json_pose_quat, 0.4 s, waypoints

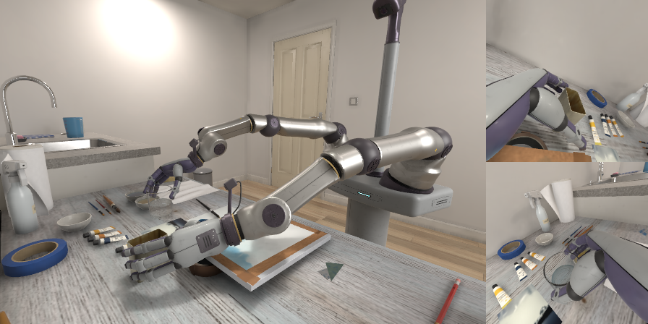R 859 -111 77, 50 47 -72, 69 -72 1, 83, tips 17 2 137, 27 102 138, 6 102 138, -16 103 134. L 889 187 64, 55 -74 -38, -81 -58 -3, 106, tips 17 12 135, 28 -115 137, 6 -116 138, -18 -116 134. Camera 903 674 337, -39 -90 -21, -92 40 -1
{"right": {"position": [0.859, -0.111, 0.077], "rotation": [0.135, -0.861, -0.348, -0.346], "gripper": 0.083, "thumb": [0.017, 0.002, 0.137], "index": [0.027, 0.102, 0.138], "middle": [0.006, 0.102, 0.138], "ring": [-0.016, 0.103, 0.134]}, "left": {"position": [0.889, 0.187, 0.064], "rotation": [0.243, 0.736, -0.387, 0.499], "gripper": 0.106, "thumb": [0.017, 0.012, 0.135], "index": [0.028, -0.115, 0.137], "middle": [0.006, -0.116, 0.138], "ring": [-0.018, -0.116, 0.134]}}

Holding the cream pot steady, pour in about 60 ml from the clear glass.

{"right": {"position": [0.860, -0.110, 0.075], "gripper": 0.072, "thumb": [0.016, 0.005, 0.137], "index": [0.027, 0.095, 0.138], "middle": [0.005, 0.093, 0.138], "ring": [-0.016, 0.094, 0.134]}, "left": {"position": [0.886, 0.181, 0.062], "rotation": [0.243, 0.737, -0.387, 0.498], "thumb": [0.017, 0.013, 0.135], "middle": [0.005, -0.116, 0.138], "ring": [-0.017, -0.116, 0.134]}}
